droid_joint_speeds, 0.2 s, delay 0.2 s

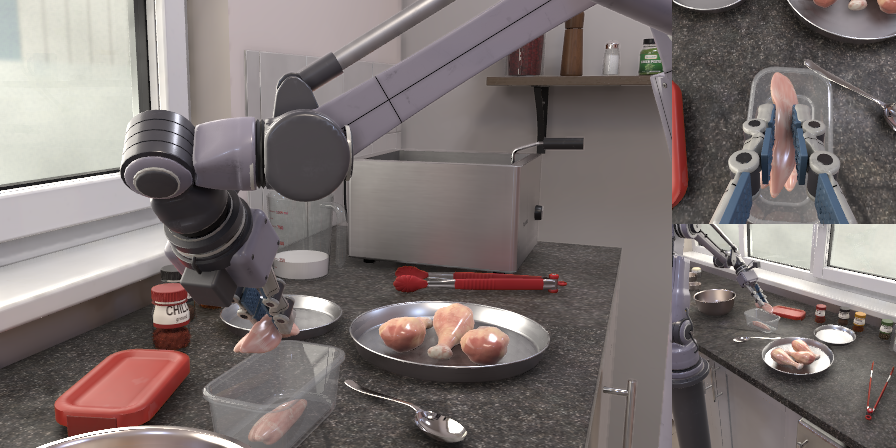R joints -48 21 121 -42 108 -72, 371 182 117, 27 -66 -70, -93 -38 0, 13. Camera -120 618 328, 67 -72 -18, -73 -68 0

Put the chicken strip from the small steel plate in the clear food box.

[-0.01, 0.00, -0.01, 0.00, 0.00, 0.01, 0.89]
